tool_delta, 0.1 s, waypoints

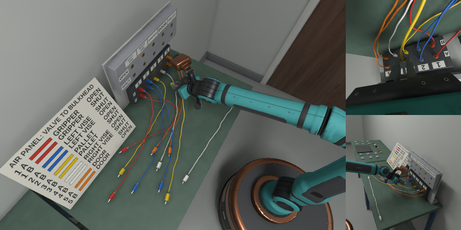R 26 787 602, -57 60 56, -71 0 -71, 14. Camera 897, 2 87 49, 100 -2 0

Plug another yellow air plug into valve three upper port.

R465493547483495488486
